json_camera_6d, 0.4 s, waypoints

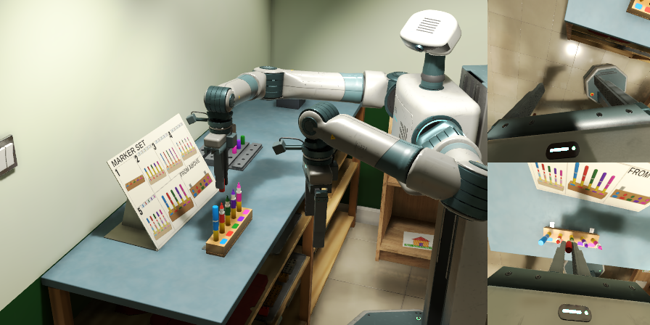R -65 59 1861, 1 90 43, 36 -40 84, 16. L 162 145 1455, 1 90 43, -4 -43 90, 128. Base. Camera 1836, 0 -90 -43
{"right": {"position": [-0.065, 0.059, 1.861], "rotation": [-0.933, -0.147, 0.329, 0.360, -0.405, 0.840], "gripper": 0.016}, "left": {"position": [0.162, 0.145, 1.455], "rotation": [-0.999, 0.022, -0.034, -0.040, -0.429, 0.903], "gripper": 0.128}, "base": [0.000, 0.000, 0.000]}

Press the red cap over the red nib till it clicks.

{"right": {"position": [-0.065, 0.088, 1.834], "rotation": [-0.933, -0.152, 0.327, 0.360, -0.398, 0.844], "gripper": 0.000}, "left": {"position": [0.162, 0.145, 1.456], "rotation": [-0.999, 0.021, -0.035, -0.040, -0.429, 0.903], "gripper": 0.128}, "base": [0.000, 0.000, 0.000]}
